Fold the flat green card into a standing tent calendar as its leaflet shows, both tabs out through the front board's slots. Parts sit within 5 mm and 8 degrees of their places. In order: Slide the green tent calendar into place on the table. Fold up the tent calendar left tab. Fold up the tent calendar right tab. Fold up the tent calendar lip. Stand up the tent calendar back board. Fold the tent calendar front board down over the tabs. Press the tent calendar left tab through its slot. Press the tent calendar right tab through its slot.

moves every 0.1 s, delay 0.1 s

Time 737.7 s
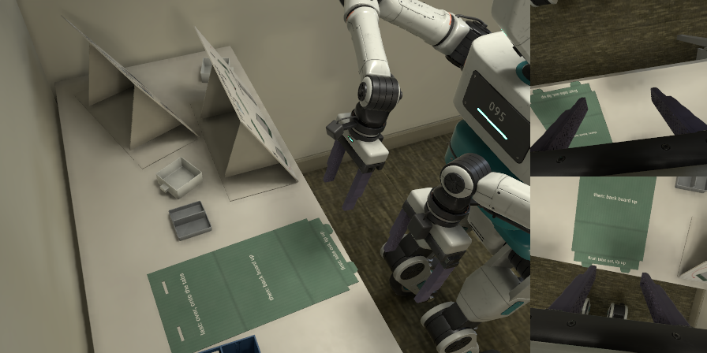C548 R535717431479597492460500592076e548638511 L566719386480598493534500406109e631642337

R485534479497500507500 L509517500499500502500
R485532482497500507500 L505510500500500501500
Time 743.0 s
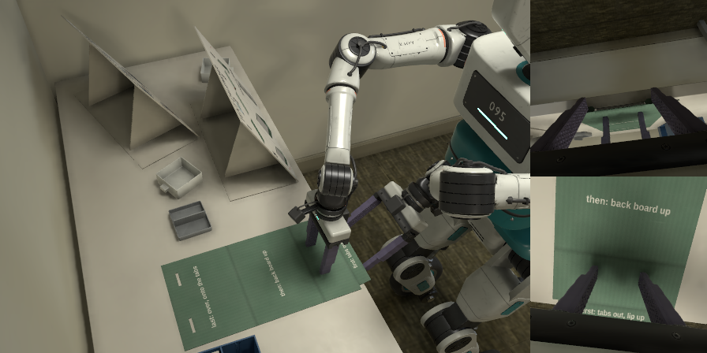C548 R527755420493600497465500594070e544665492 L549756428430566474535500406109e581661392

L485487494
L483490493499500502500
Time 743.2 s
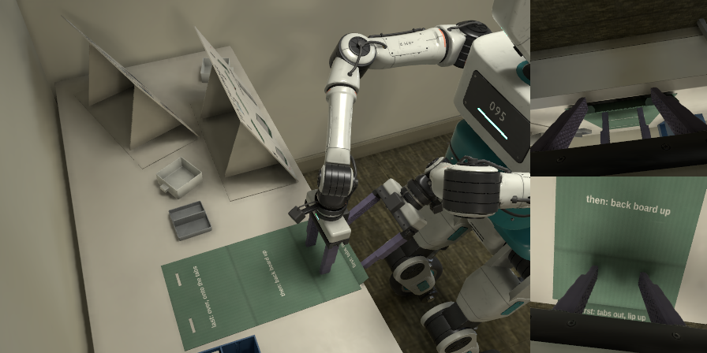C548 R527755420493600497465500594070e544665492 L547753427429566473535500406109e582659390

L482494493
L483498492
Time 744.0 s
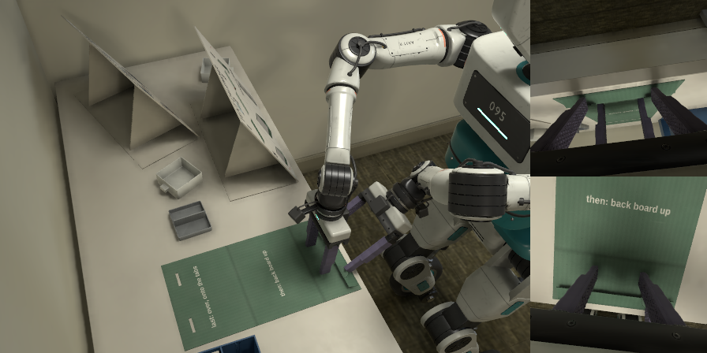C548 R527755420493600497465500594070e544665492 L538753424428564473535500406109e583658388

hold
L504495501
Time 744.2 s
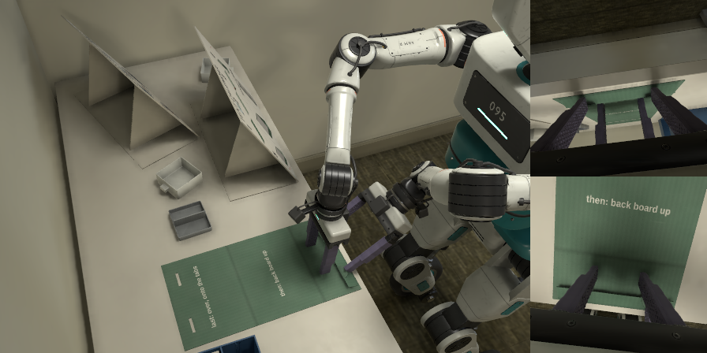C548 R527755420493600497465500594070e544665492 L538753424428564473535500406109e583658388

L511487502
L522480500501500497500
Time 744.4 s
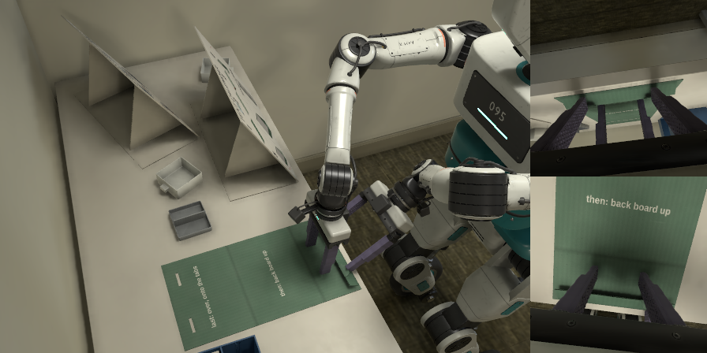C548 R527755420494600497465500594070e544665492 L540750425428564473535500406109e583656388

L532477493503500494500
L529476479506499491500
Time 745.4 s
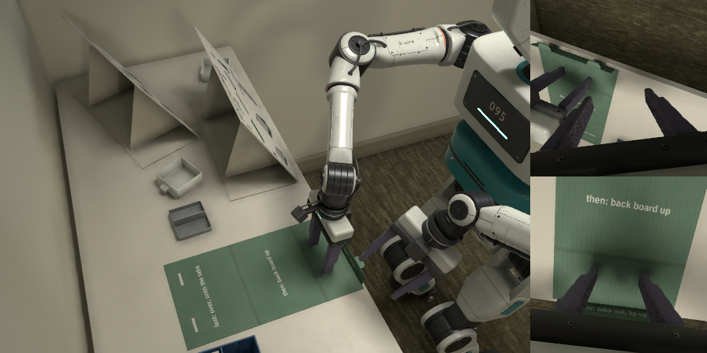C548 R530755421494600498465500594070e544664493 L554731390457590510570540442089e634648333

R523507509501501498500 L481495481531466494492
R525507510 L479497487531466493500
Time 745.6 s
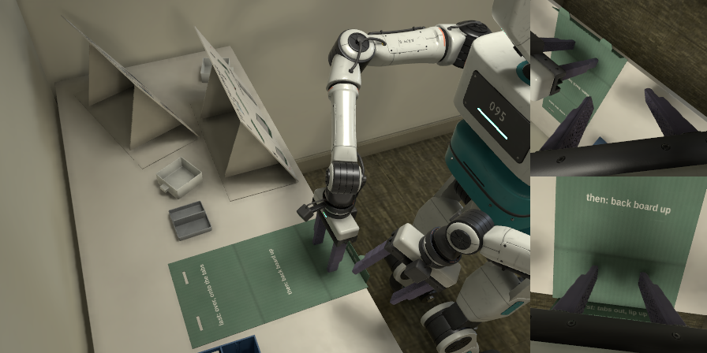C548 R534755422494600498465500594070e544663494 L550730386457588520584547472081e639653330

R527507511501500497500 L478498490531467492500
R525507511 L476500492531468490500e498511498
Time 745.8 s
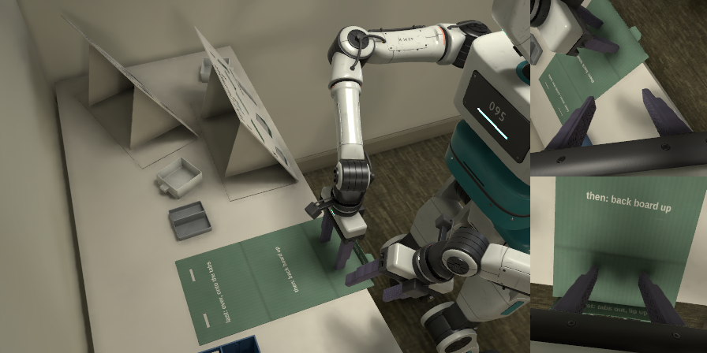C548 R539755424495600498465500594070e544662496 L546729384457585530590544505081e640656329

R522507510501500498500 L475501494531468489500e495510499
R515507507500500500500 L477503496530469488500e493513499
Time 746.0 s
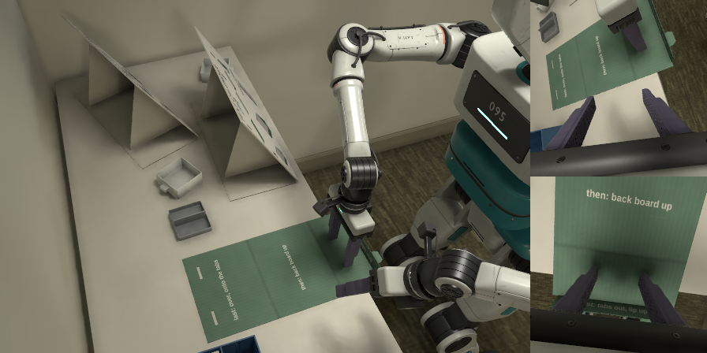C548 R543755425495600498465500594070e544661497 L540730383456581539588531536081e638658329

R508507504499500504500 L479507498529471488500e492512500
R504507502497500508500 L480512503528471486500e487512502
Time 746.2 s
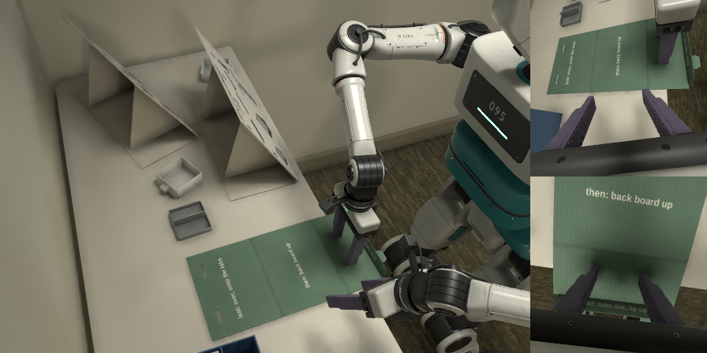C548 R543755426491600497465500594070e544659497 L536731382454576546579512560081e636661329

R502507502496500512500 L481518511527471484500
R501507501495500515500 L482521517525472484500
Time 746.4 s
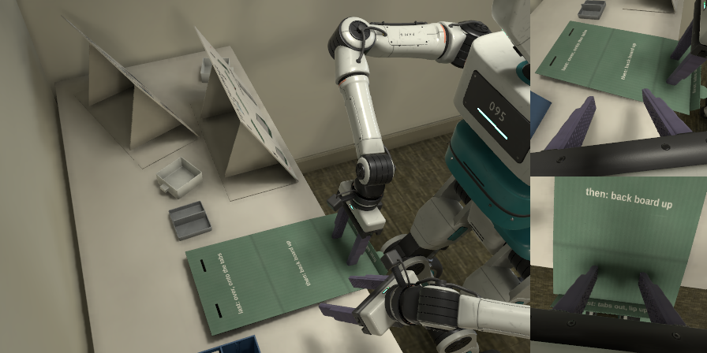C548 R543755426481598493466500594070e544657497 L532734385452571551564489576081e632664330

R500507501494500516500e506488490 L484522520522474485500
R500507501495500514500 L488519517517480489500
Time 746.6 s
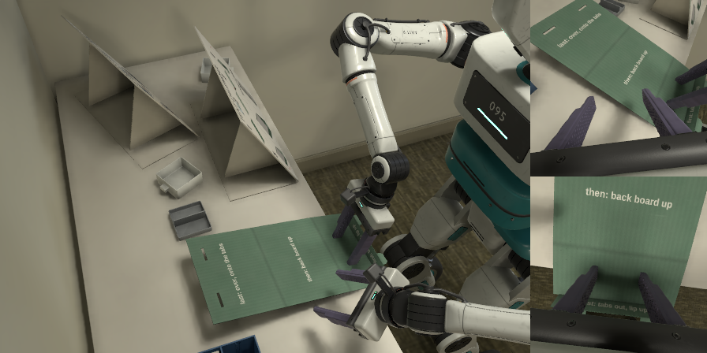C548 R544755426468594488466500594070e546653495 L528739389450568553545468583081e628666331

R500507501496500512500 L492513511511487493500
R499507501498500507500 L495507505506494496500
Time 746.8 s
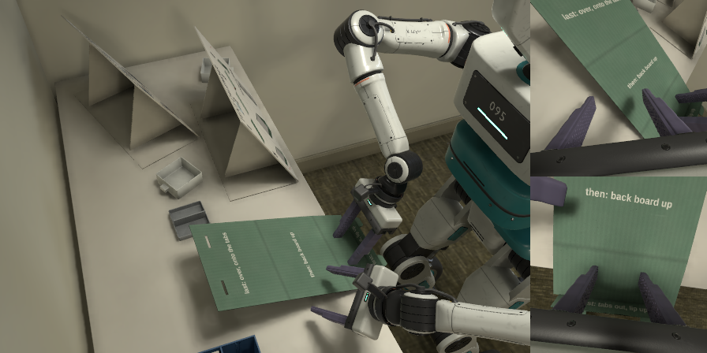C548 R544755426459590485466500594070e547652493 L527742392448566554534458584081e626667332

L498503502502498499500
hold
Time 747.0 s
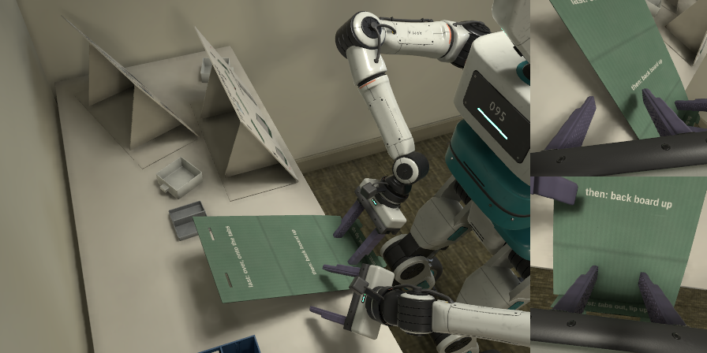C548 R544755426457589484466500594070e547652492 L526743392448566555532456584081e625668332

hold
L499501500
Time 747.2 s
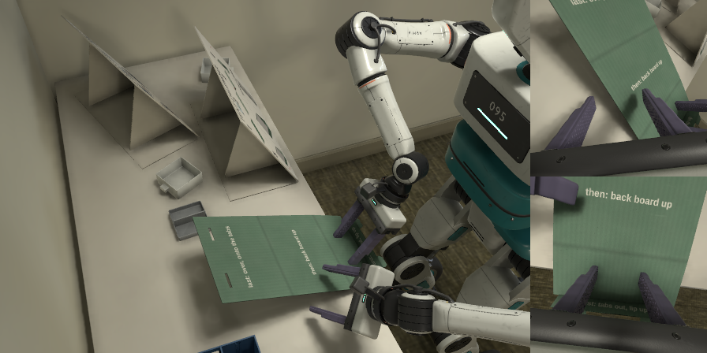C548 R544755426457589484466500594070e547652492 L526742392448566554532456584081e626668332

L496502505503502501500
L492504511506504502500
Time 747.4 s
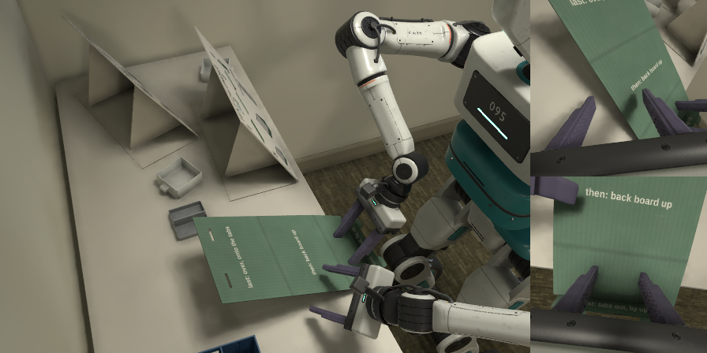C548 R544755426457589484466500594070e547652492 L526742393448565556534455583081e625669332

R499508501502500497500 L491506514508504503500
R499508501503500493500 L491505514508504503500
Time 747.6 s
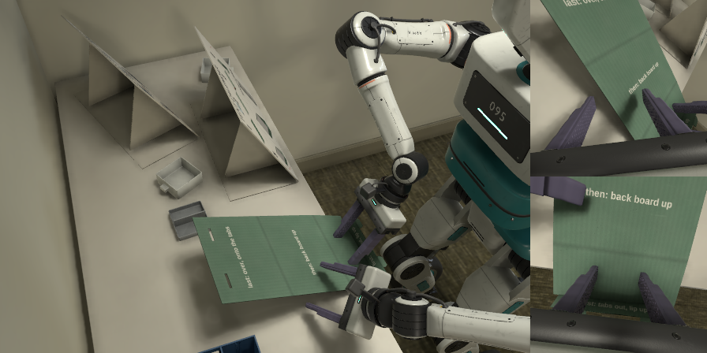C548 R544755426458590485466500594070e547652493 L524744396449560561537451579081e624675333

R499508501505500488500 L493503509
R500508501507500484500 L497502504502501501500
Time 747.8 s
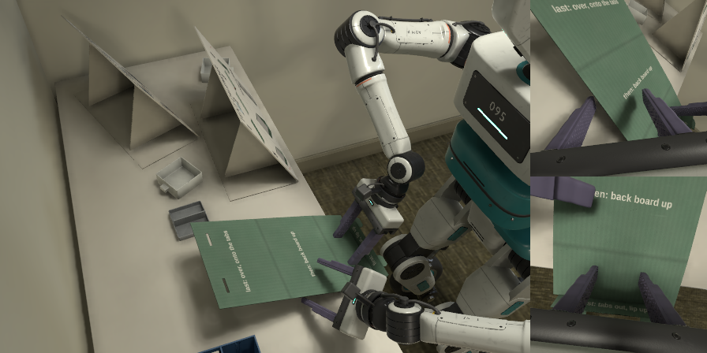C548 R544755426466593488466500594070e546652494 L522744399450557565540449576081e623678333

R500508502507500482500
R501508502507500482500
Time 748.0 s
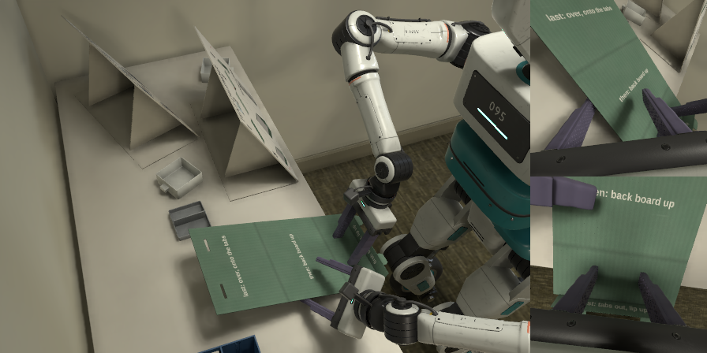C548 R544755426479597492465500594070e545654496 L522745399449556565540448576081e623679333

R501507502506500484500 L499500500
R501507502505500487500 L499499500500500500494
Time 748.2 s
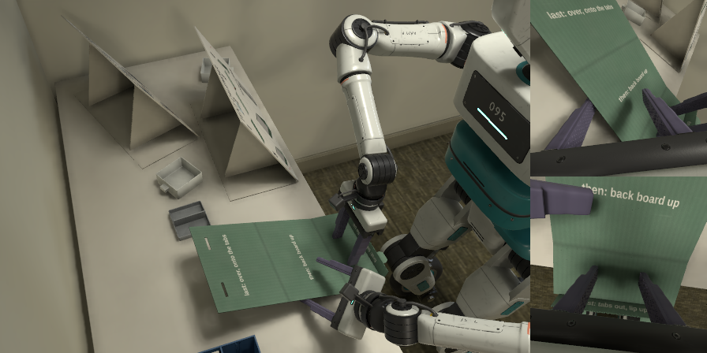C548 R544755426491600497465500594070e544658496 L522745399449556565540448576081e623679333

R498507501503500492500 L498497499498501503500
R495508499 L498495499497503506500
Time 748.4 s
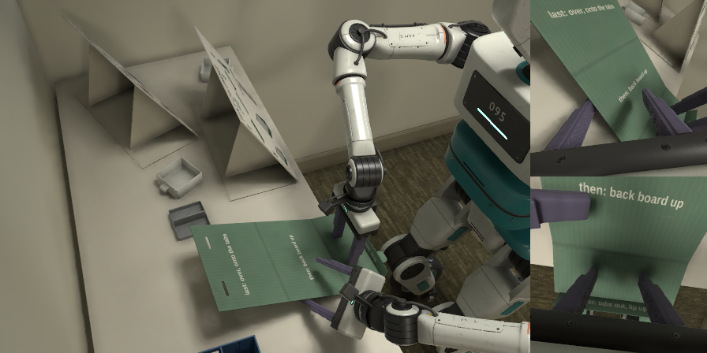C548 R544755426498600499465500594070e544660496 L522744399449556565541450576080e623679333

R490507497 L498493499497505508500
R487507496500499501500 L499493499496507509489
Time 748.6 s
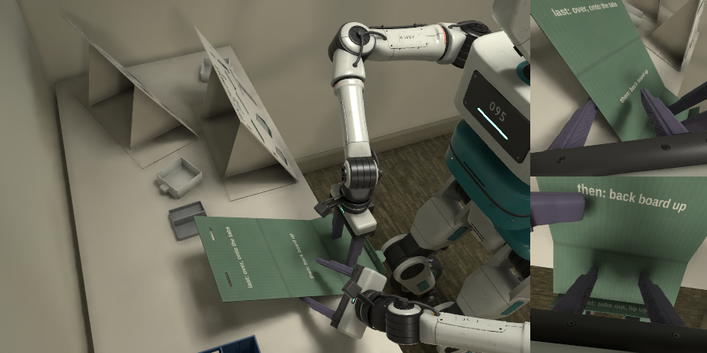C548 R542755425499600499465500594070e544661495 L522742398448555565547454576075e624680333

R485507496500498502500 L499492499495509511500
R484507496499498502500 L499492500495510511488
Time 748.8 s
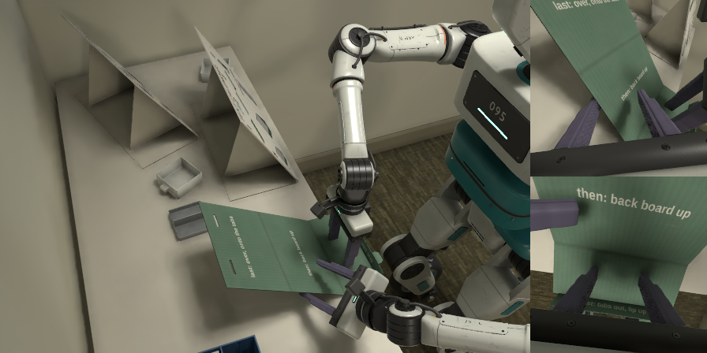C548 R540755424498600499464500593070e544661495 L522740398447553567555461574064e625681333

R484507495499498502500 L500493500494509511500
R484507495499499503500 L501493500494510510500
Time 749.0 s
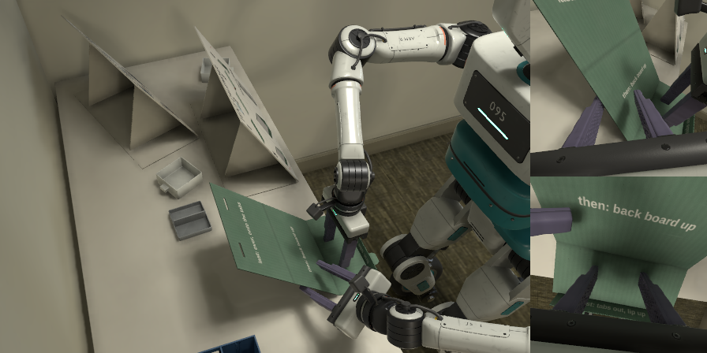C548 R537755423497600499463500593070e544662494 L522739398448552568563469572053e626682332

R485507495498499505500 L502494500494510509500
R486506496497499507500 L503496500493509508489
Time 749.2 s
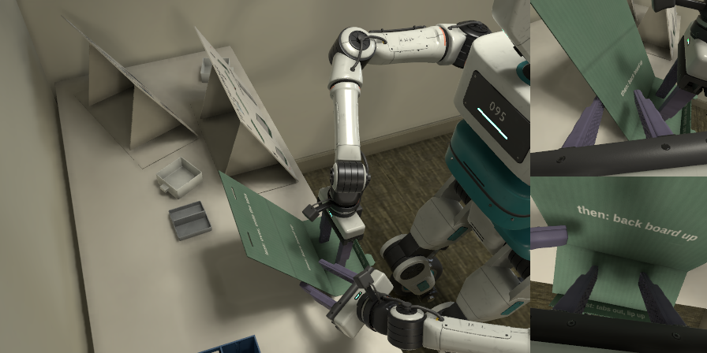C548 R535755422495600498463500593070e544662494 L522737398449551570570477568053e626683332

R488507497496499510500 L505497501492509507500
R490507498495499513500 L506498503492509506494
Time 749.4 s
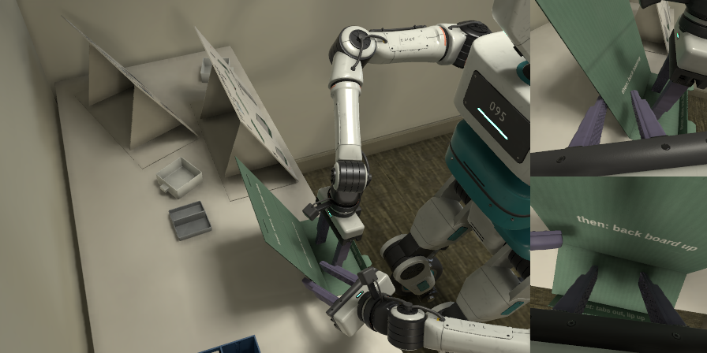C548 R533755421489599495462500593070e544661494 L524736398451552570575486564042e627682332

R493507499494499515500e502487501 L507498504494508507500
R495507500493499516500e503485500 L510499504495509509493
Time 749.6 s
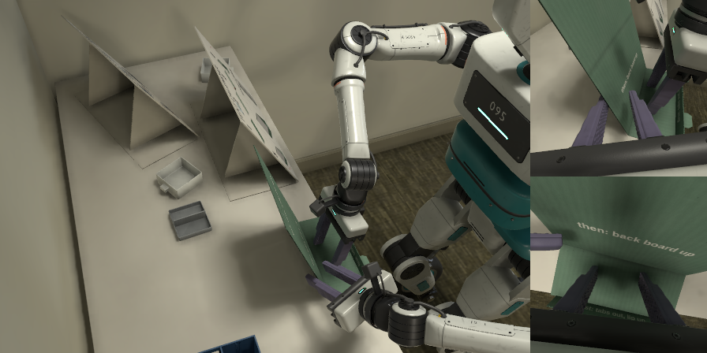C548 R532755421478597491462500592070e545657495 L525735399452553570580493560036e627682332

R497507501493500517500 L513500504496509511500
R498507501493500517500 L513501505497509511494
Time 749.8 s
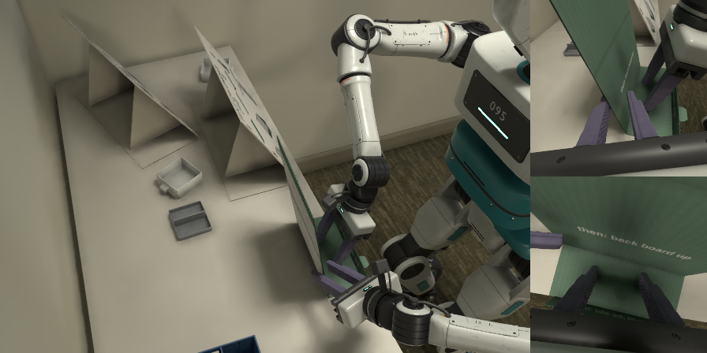C548 R531754421466593486462500592070e546654495 L528735400453552571584502554030e630683331

R499508502493499517500 L514502505497510511500
R500508502494499516500 L514503505496510511500
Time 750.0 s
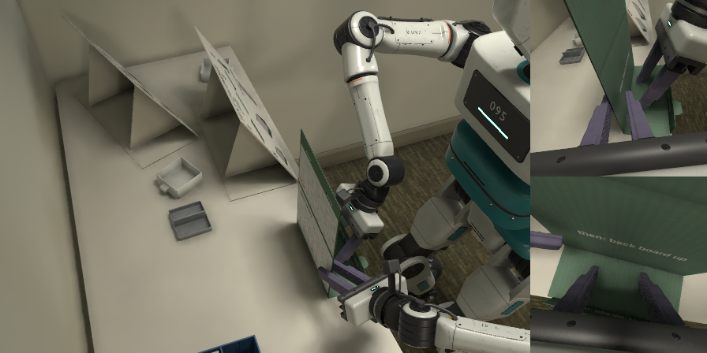C548 R531754421453586480462500592070e547652493 L531735401454549574587510548024e632685330

R500509502495499513500 L513504504495509510500
R500509502496500509500 L511504503496508509500
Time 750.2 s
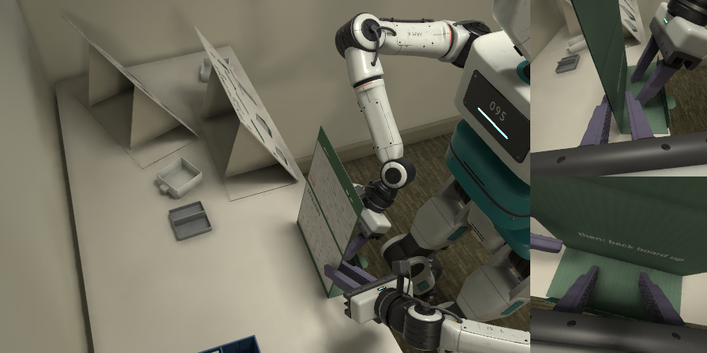C548 R531754421443579476462500592070e547653491 L535736402455549575589519541024e635686330

R500509502499500504500 L506503502498505505500
L502502501499502501500e501497499
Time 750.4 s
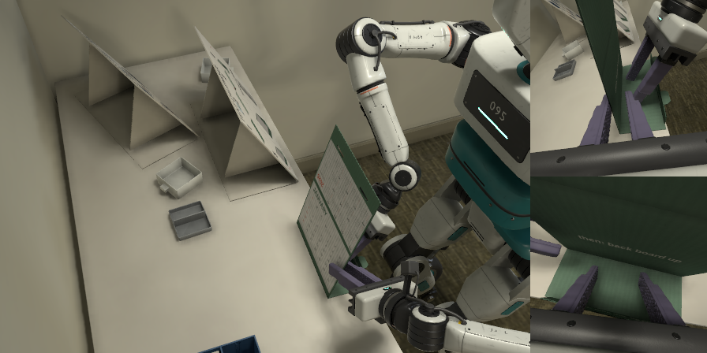C548 R531753421439575475462500592070e547654489 L536736402456548576590524537024e636687330

R500510502
hold
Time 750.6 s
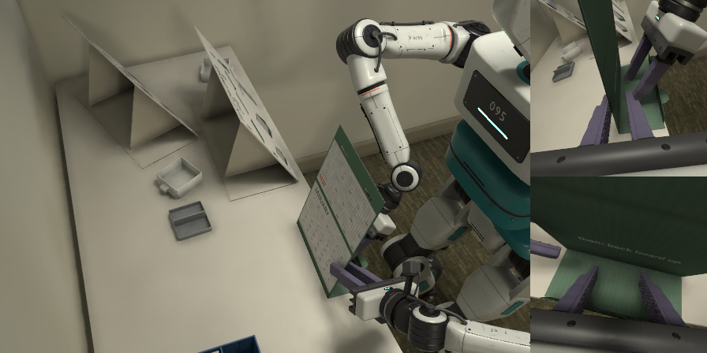C548 R531753421439575475462500592070e547654489 L536736402456548576590525536024e636686329

L499501500500501500496
L500502501499505502500
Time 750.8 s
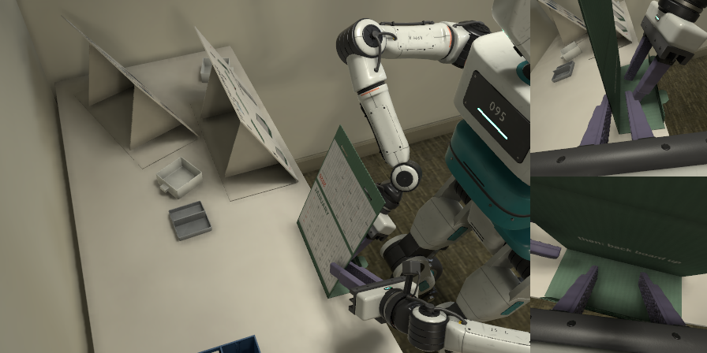C548 R531753421439575475462500592070e547654489 L536736402456548576590525536024e635686329

L501503503498508505476
L500503503498507506500
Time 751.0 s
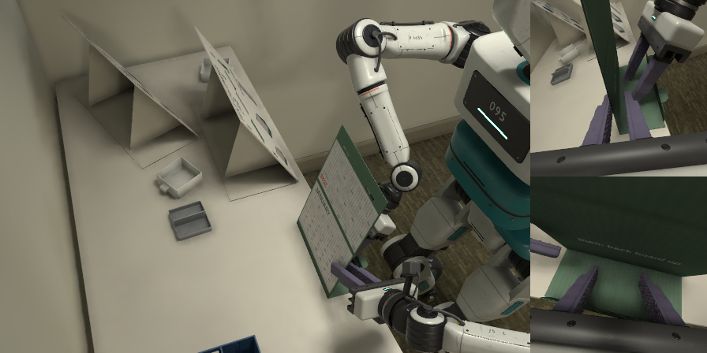C548 R531753421439575475462500592070e547654489 L537736403459548578591529530004e634687330

L498502502498505505500
L499502502499503502500
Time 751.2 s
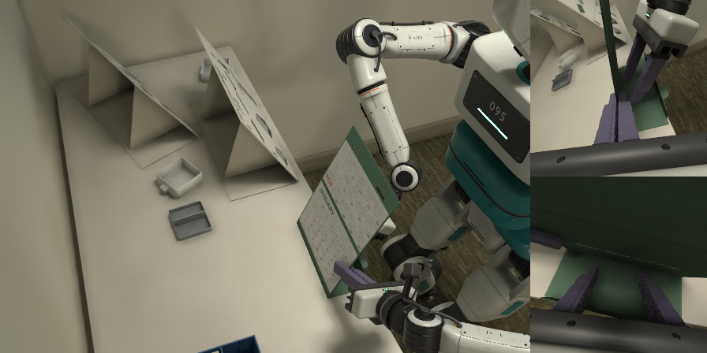C548 R531753421439575475462500592070e547654489 L536736403459547578590534526002e634688330

R501508502 L497502502500501501500
R503502503501504498500
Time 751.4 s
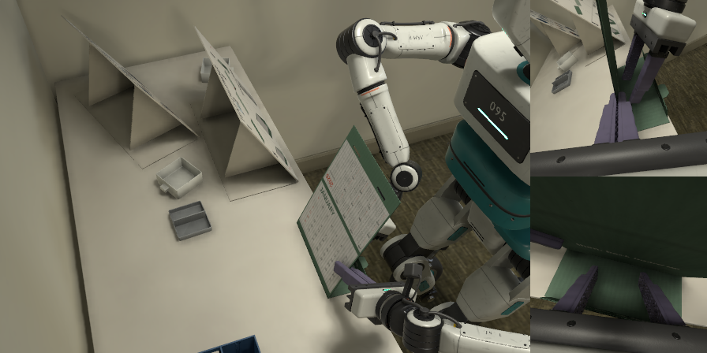C548 R531753421439575475462500592070e547654489 L536736403460547578590535526001e634688330

R506492504501508498500
R515479506501508499500
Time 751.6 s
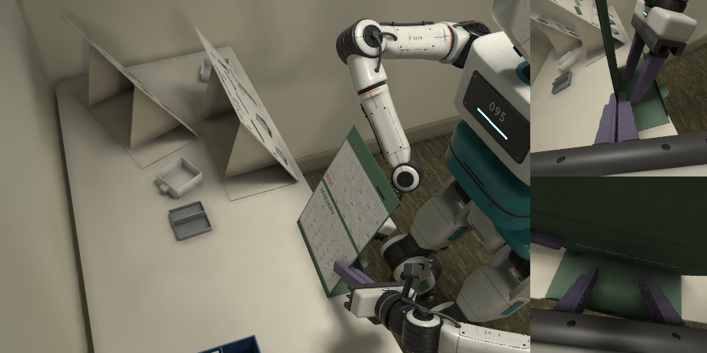C548 R533752422439576479467500595070e548653488 L536736403460547579590534525001e634688330

R523467507500506499488
R530463509500503498500
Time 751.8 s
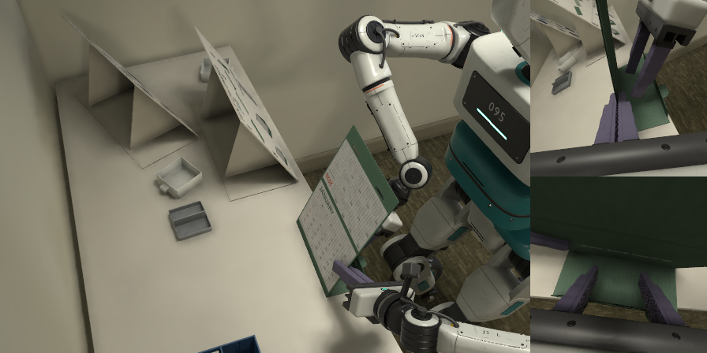C548 R538745423438577482472500596070e550649488 L536736403460547579590535525001e633688330

R533461510501501496482
R532458508500500494500
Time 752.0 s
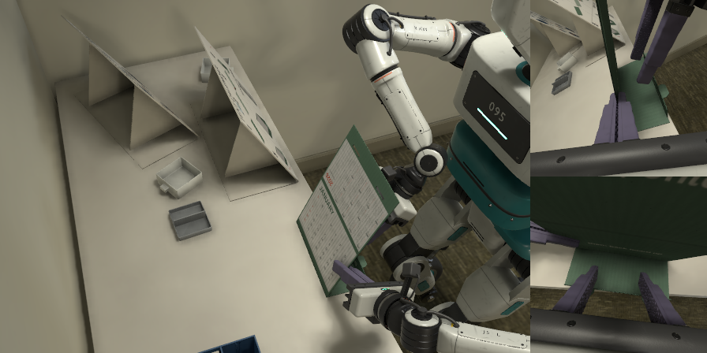C548 R545737425440578482472501596070e551643490 L536736403460547579590535525001e634688330

R529455506499500491500
R526452503499500489500
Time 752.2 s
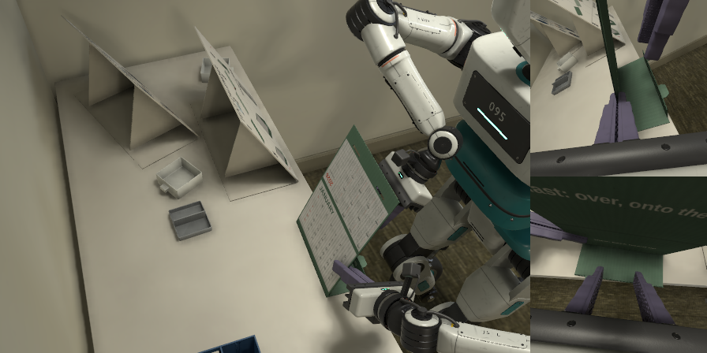C548 R551727427445582481472503596052e552637495 L536736403460547579590535525001e634688330

R523450500499499488500
R518449497499499487500
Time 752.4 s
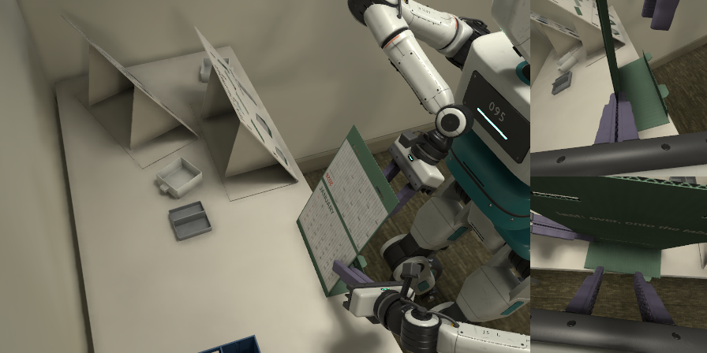C548 R557716427453586480472507596052e553633501 L536736403460547579590535525001e634688330

R514448495500499486500e504486522
R510447492500499486500
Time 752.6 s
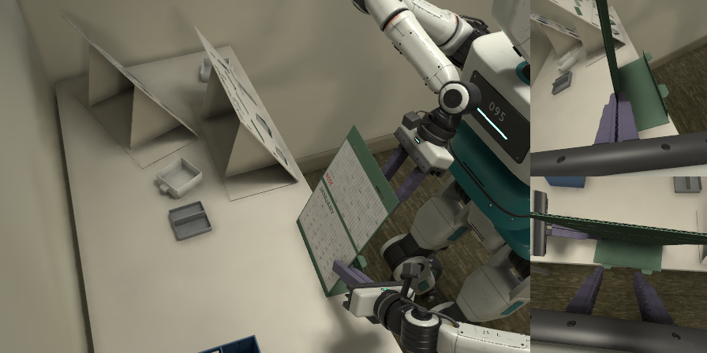C548 R560705426462590480472510596052e554630506 L536736403460547579590535525001e634688330

R508447489499499485500
R503448488499498485500
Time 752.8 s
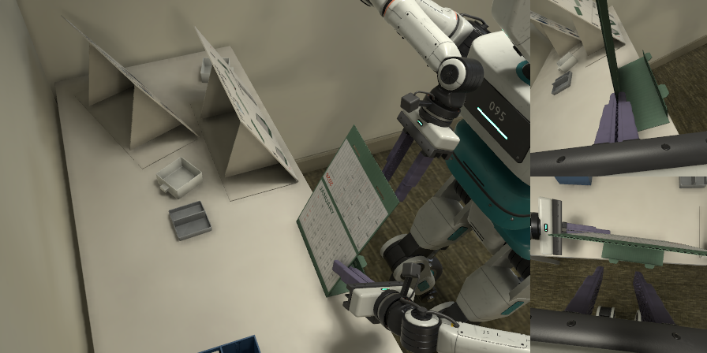C548 R562693424472594479473514595052e554628508 L536736403460547579590535525001e633688331

R498450486499498486500
R489460483499498487500
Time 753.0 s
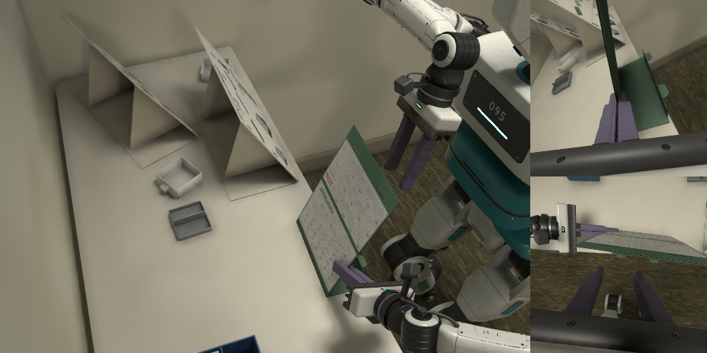C548 R562682421483596477473517595052e555628508 L536736403460547579590535525001e634688331

R480473481500498488500
R471488481501498490500
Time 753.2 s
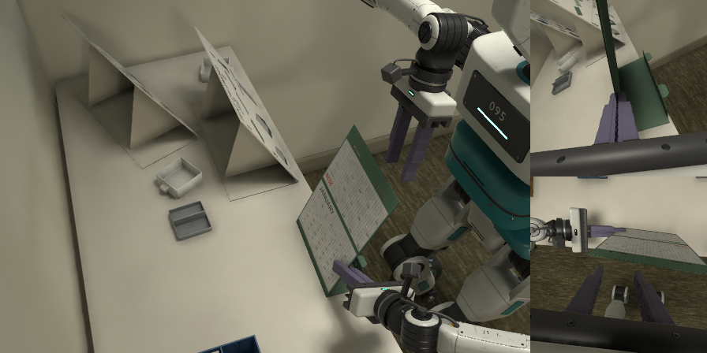C548 R558675417493597477473520594052e554630504 L536736403460547579590535525001e633688331

R468503482501499493500
R476525488
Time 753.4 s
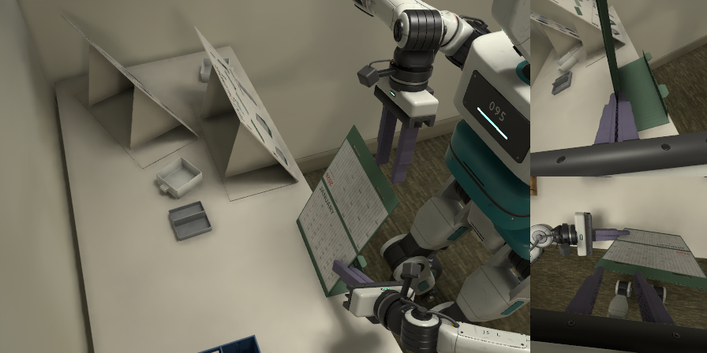C548 R551675413499598478473521594052e553633499 L536736403460547579590535525001e634688331

R489541494e491516501
R507537501
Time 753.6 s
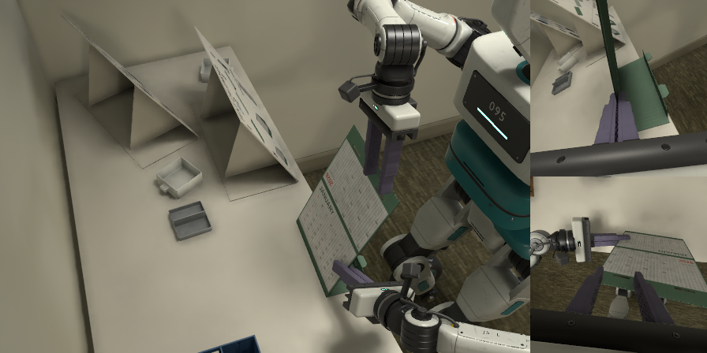C548 R549684412500598478473521594052e551636499 L536736403460547579590535525001e634688330

R524525507500500501500
R533523510502500502500
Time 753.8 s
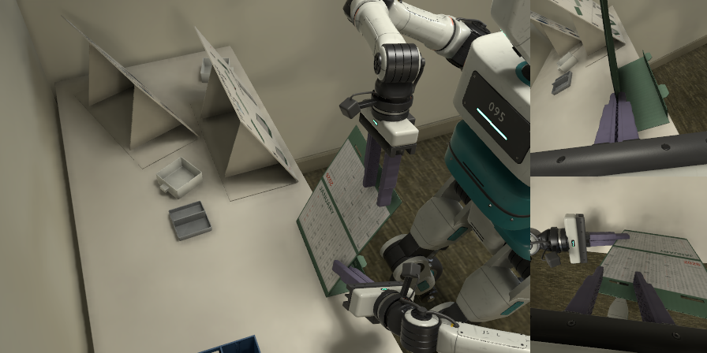C548 R553690413499598478473521594052e550637501 L536736403460547579590535525001e634688330

R534529510504500504500
R531535509504501509500
